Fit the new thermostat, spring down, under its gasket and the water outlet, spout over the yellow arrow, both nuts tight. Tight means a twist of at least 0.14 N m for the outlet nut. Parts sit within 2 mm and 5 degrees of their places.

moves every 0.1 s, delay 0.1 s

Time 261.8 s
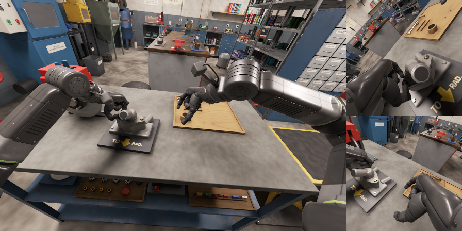C539 R514570341460591493483500599047t515504624i515589624m506543575r490540566l479539560e612543297 L452588354503600506455507411009t517470606i518436608m507456574r490460566l479461559e409575266 E474528

L499499498499500500500t500496500i500505500
L499500498
Li501505500
Lt500502500i501506500
hold
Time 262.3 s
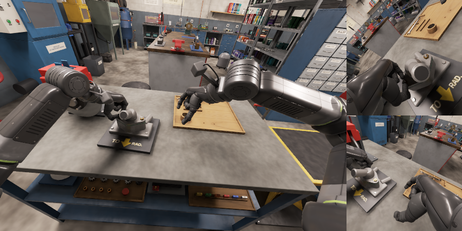C538 R514570341460591493483500599047t515504624i515589624m506543575r490540566l479539560e612543297 L452588353503600505455506411004t517468606i518440608m507456574r490460566l479461559e409574266 E474528

Li500506500
Lt501496498i501504497m500500499
Lt501487494i502511492m500500497r500500497l500500498
Lt502480489i504517486
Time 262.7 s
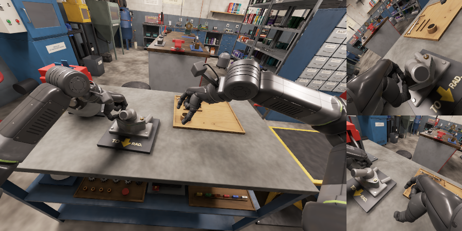C539 R514570341460591493483500599047t515504624i515589624m506543575r490540566l479539560e612543297 L452588353503600505455506411004t517469606i518444609m507456574r490460566l479461559e409574266 E474528

Lt502479488i503520485m500500497r500500497l501500497
Lt502478487i502522484m500500497r500500497
Lm500500497r500500497l501499497
L498500500500501500500t504478486m500500497r500500497
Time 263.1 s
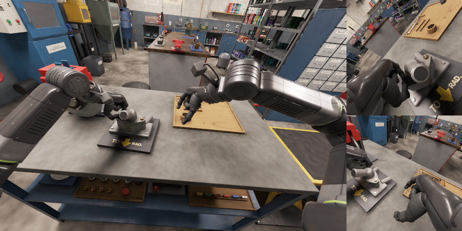C538 R514570341460591493483500599047t515504624i515589624m506543575r490540566l479539560e612543297 L452588353503600505455506411001t517467607i519444609m507456570r490460562l479461556e409574266 E474528

L498500500t504478485i505522482m500500497r500500497l500500498
Lm500500497r500499497l500500498
hold
Lm500500497r500499498l500499498
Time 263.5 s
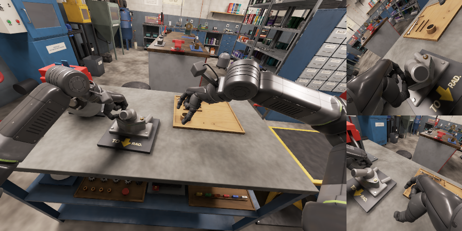C538 R514570341460591493483500599047t515504624i515589624m506543575r490540566l479539560e612543298 L452588353503600505454506411002t517467607i519444609m507456566r490460559l479460554e409574266 E474528

hold
hold
Lm500499499r500499499l500499499
L498500499500501500500
hold
